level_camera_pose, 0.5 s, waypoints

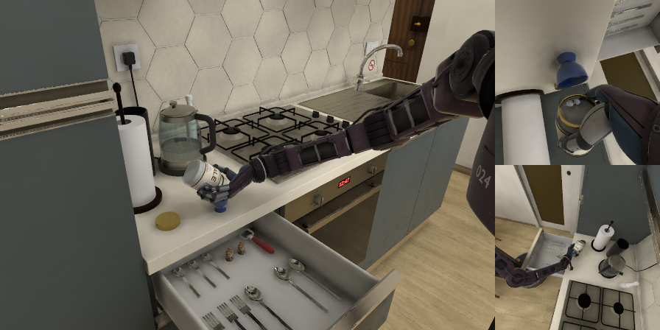R -103 438 744, -97 -21 13, -23 58 -78, 63, tips 15 3 104, 18 77 105, 3 79 105, -11 77 102, -23 70 91. Camera 1422, 0 47 88, 100 0 0
R474610436403479513477558422063t500500500i500500500m500500500r500500500l500500500

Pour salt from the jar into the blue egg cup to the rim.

R474609436403479513477558422048t499525498i500486500m500489499r500496500
